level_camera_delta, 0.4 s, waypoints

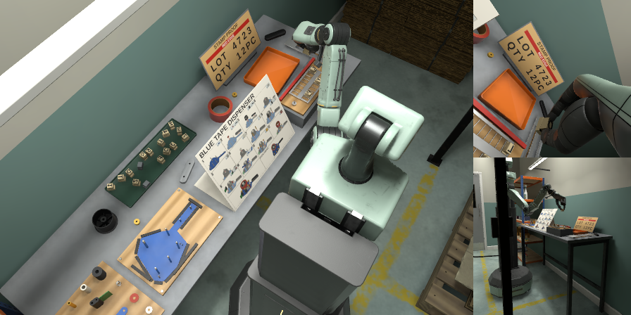R 241 1181 1151, 23 90 38, -79 -5 61, 7, tips 19 37 148, 21 73 150, 8 54 76, -13 51 67. Base. Camera 2296, -2 87 50, 100 2 0

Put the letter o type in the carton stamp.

R530610520501500500493t502512496i502487496m500499500r500500500 B500500500
